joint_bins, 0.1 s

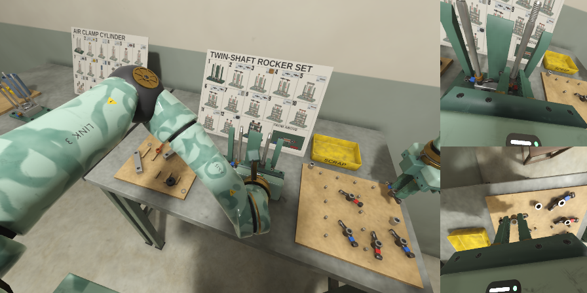R joints 69 51 -61 84 110 -116 -26, 528 -359 79, 0 -1 -100, -100 -4 0, 17. L joints 98 3 -129 111 49 -113 -12, 505 0 101, 94 -7 -35, -7 -100 0, 17. Torso joints 335. Base. Camera 144 22 522, 66 19 -72, 27 -96 0

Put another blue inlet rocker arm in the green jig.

129 128 128 128 129 127 129 31 128 128 128 128 129 127 128 74 128 128 128 128
